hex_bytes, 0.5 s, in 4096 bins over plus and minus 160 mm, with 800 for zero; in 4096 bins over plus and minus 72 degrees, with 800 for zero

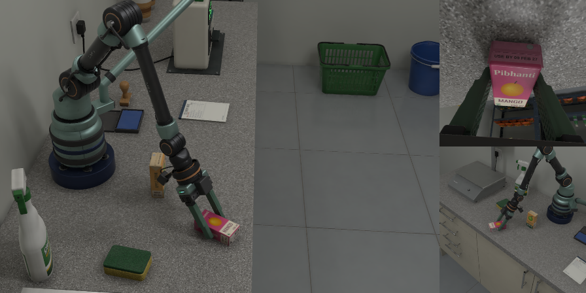R 2 987 981, 43 86 -28, 55 0 84, 49. Camera 1007, 1 60 80, 100 -1 0

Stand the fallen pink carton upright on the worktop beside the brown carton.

7B588C6807F29597DB6BB
